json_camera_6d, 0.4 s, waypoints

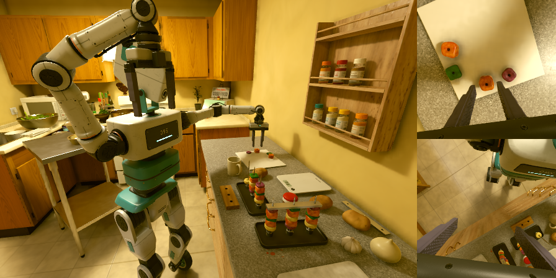R -163 -95 589, 2 94 33, 54 -29 79, 128. L 356 44 1374, 2 94 33, -100 2 2, 47. Base. Camera 1487, -2 -94 -33
{"right": {"position": [-0.163, -0.095, 0.589], "rotation": [-0.841, -0.163, 0.515, 0.540, -0.293, 0.789], "gripper": 0.128}, "left": {"position": [0.356, 0.044, 1.374], "rotation": [-0.015, 0.334, -0.942, -1.000, 0.018, 0.022], "gripper": 0.047}, "base": [0.000, 0.000, 0.000]}

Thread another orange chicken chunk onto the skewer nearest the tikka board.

{"right": {"position": [-0.163, -0.095, 0.589], "rotation": [-0.841, -0.163, 0.515, 0.540, -0.293, 0.789], "gripper": 0.128}, "left": {"position": [0.358, 0.082, 1.387], "rotation": [0.041, 0.334, -0.942, -0.999, 0.035, -0.031], "gripper": 0.044}, "base": [0.000, 0.000, 0.000]}
